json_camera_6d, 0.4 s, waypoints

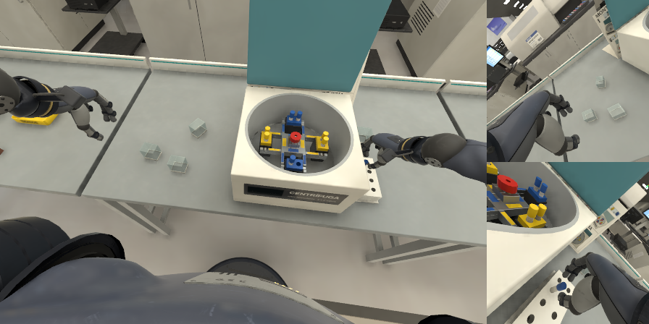R 395 -7 655, 1 53 85, -13 -84 53, 28, tips 15 25 124, 24 69 125, 6 69 125, -10 40 66, -21 39 60. L -342 -88 507, 0 52 85, -6 85 -52, 44, tips 15 -17 124, 24 -76 126, 7 -76 125, -10 -40 66, -21 -39 59. Base. Camera 663, 0 -53 -85
{"right": {"position": [0.395, -0.007, 0.655], "rotation": [-0.991, 0.116, -0.066, -0.134, -0.840, 0.526], "gripper": 0.028, "thumb": [0.015, 0.025, 0.124], "index": [0.024, 0.069, 0.125], "middle": [0.006, 0.069, 0.125], "ring": [-0.010, 0.040, 0.066], "little": [-0.021, 0.039, 0.060]}, "left": {"position": [-0.342, -0.088, 0.507], "rotation": [0.998, 0.052, -0.029, -0.060, 0.851, -0.522], "gripper": 0.044, "thumb": [0.015, -0.017, 0.124], "index": [0.024, -0.076, 0.126], "middle": [0.007, -0.076, 0.125], "ring": [-0.010, -0.040, 0.066], "little": [-0.021, -0.039, 0.059]}, "base": [0.000, 0.000, 0.000]}

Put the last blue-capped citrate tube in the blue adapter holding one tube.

{"right": {"position": [0.395, -0.001, 0.666], "rotation": [-0.991, 0.116, -0.066, -0.133, -0.840, 0.526], "gripper": 0.028, "thumb": [0.015, 0.026, 0.124], "index": [0.023, 0.069, 0.125], "middle": [0.006, 0.069, 0.125], "ring": [-0.010, 0.040, 0.066], "little": [-0.021, 0.039, 0.059]}, "left": {"position": [-0.342, -0.088, 0.507], "rotation": [0.998, 0.052, -0.029, -0.060, 0.851, -0.522], "gripper": 0.043, "thumb": [0.015, -0.017, 0.124], "index": [0.024, -0.076, 0.126], "middle": [0.007, -0.075, 0.125], "ring": [-0.010, -0.040, 0.066], "little": [-0.021, -0.039, 0.059]}, "base": [0.000, 0.000, 0.000]}
